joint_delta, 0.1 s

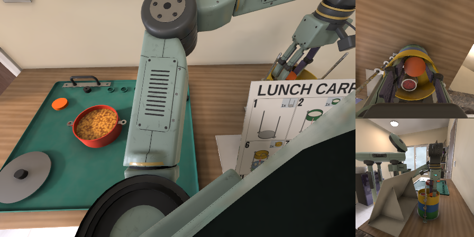R joints 32 116 82 81 65 102 81, 351 -524 143, 0 0 -100, -31 -95 0, 51. Torso joints 619. Base. Head -33 55. Camera 217 -39 437, 48 -31 -82, -54 -84 0

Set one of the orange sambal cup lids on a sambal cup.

R499498501504502497498497 B500500500
